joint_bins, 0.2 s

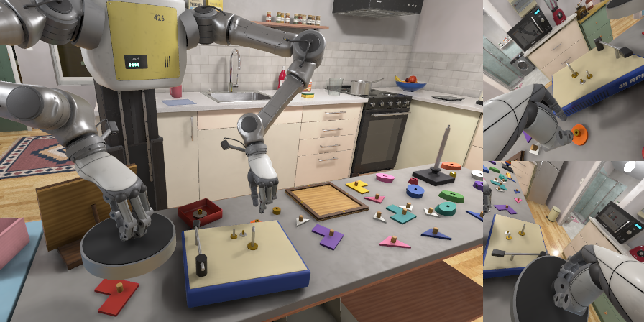R joints 42 71 -56 111 -128 48 -143, 565 -270 179, 0 0 -100, 94 35 0, 29, tips 15 28 134, 25 72 135, 7 75 135, -11 69 131. L joints 72 46 -124 113 0 -52 120, 541 109 74, 0 0 -100, -96 29 0, 10, tips 15 -32 134, 16 -70 136, 7 -47 80, -11 -43 71. Torso joints 847. Camera 1049 -419 504, -69 62 -37, 66 75 3

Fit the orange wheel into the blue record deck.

128 128 128 128 128 128 128 33 128 128 128 128 128 128 128 128 128 128 128 128 125 127 129 123 127 131 128 25 128 128 128 128 128 128 128 128 128 128 128 128 128
